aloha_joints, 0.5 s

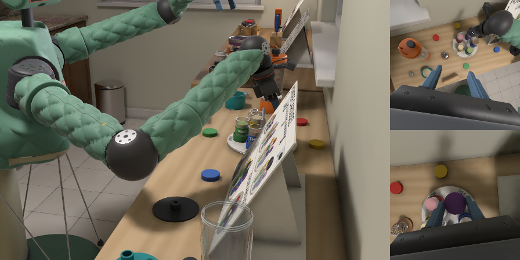R joints 78 63 -61 106 -111 95 52, 812 -448 118, 39 -11 -91, -26 -97 0, 50. L joints 105 12 -62 90 -87 99 29, 712 -170 404, 25 -33 -91, -80 -61 0, 61. Torso joints 497. Camera 306 -1674 575, 18 91 -36, 98 -20 0
[1.831, 0.216, -1.082, 1.576, -1.511, 1.727, 0.502, 0.55, 1.368, 1.095, -1.060, 1.853, -1.933, 1.665, 0.914, 0.45, 0.497]

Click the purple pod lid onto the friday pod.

[1.831, 0.216, -1.082, 1.576, -1.511, 1.727, 0.502, 0.55, 1.331, 1.104, -1.067, 1.863, -1.949, 1.628, 0.933, 0.36, 0.497]
